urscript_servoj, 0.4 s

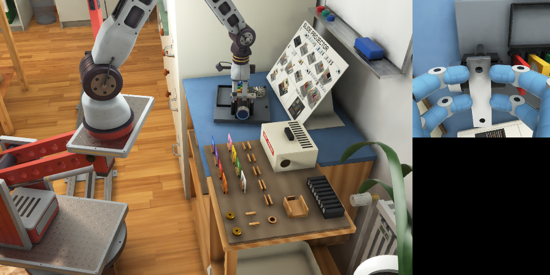R joints -30 30 115 1 35 -67, 709 247 103, 0 1 -100, -10 100 1, 19, tips 18 -19 130, 18 16 129, -18 17 130, -18 -18 130. Torso joints 412. Base. Camera 821 -1080 924, -14 78 -61, 99 17 -1
servoj([-0.5199, 0.5173, 2.0156, 0.0130, 0.6028, -1.1607])
rq_move(216)
set_thumb([0.018, -0.019, 0.130])
set_index([0.018, 0.016, 0.129])
set_middle([-0.018, 0.017, 0.130])
set_ring([-0.018, -0.018, 0.130])
set_torso([0.412])
set_base([0.000, 0.000, 0.0000])

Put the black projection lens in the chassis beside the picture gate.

servoj([-0.5199, 0.5211, 2.0177, 0.0156, 0.5954, -1.1620])
rq_move(245)
set_thumb([0.018, -0.017, 0.128])
set_index([0.018, 0.012, 0.128])
set_middle([-0.018, 0.010, 0.126])
set_ring([-0.018, -0.010, 0.126])
set_base([0.000, 0.000, -0.0003])
